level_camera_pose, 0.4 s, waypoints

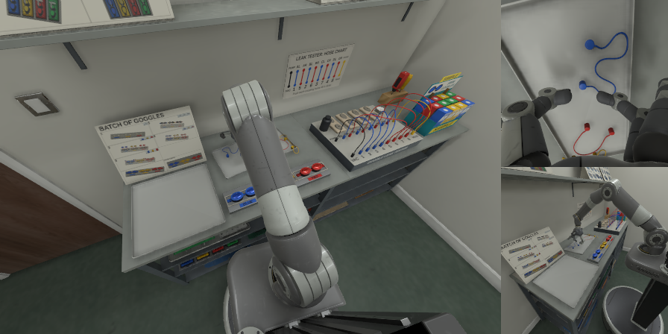R -53 726 702, -2 100 7, -25 -7 97, 40, tips 0 -33 158, 30 124 157, 0 31 161, -30 125 157. Base. Camera 1593, 0 78 62, 100 0 0
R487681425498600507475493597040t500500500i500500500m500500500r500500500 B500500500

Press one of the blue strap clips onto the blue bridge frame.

R487686425498600507475493597024t500508500m500490499
